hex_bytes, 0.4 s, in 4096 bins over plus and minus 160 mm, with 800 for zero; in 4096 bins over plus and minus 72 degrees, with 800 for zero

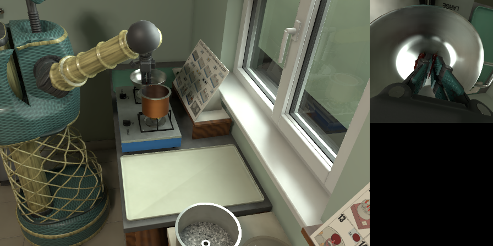R -165 828 1582, 0 98 21, -4 -21 98, 9. Base. Camera 1006, 3 57 82, 100 -5 0

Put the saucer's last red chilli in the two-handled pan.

7FE7FB7FD7FF7FE80EC8B800800800
